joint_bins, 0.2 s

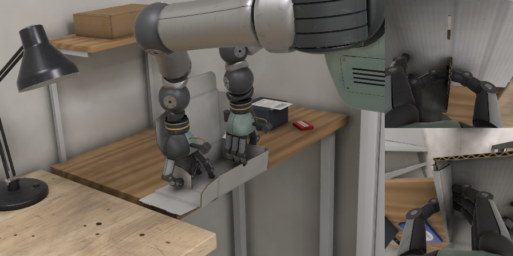R joints 86 24 -115 87 -70 -9 64, 542 -186 22, 5 -16 -99, 1 99 -16, 12, tips 0 -15 143, 23 14 145, 0 14 146, -23 14 146. L joints 85 4 -118 64 -59 9 61, 586 23 10, 0 -5 -100, 5 100 -5, 0, tips 0 10 127, 23 -81 143, 0 -6 130, -23 -81 143. Torso joints 876. Base. Camera -353 1012 616, 64 -70 -32, -75 -66 -6

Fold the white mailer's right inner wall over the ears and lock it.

128 128 128 129 128 128 128 35 128 128 128 128 129 128 128 129 128 128 129 128 128 128 128 128 128 128 128 0 128 128 128 128 128 128 128 128 128 128 128 128 128 128 128 128
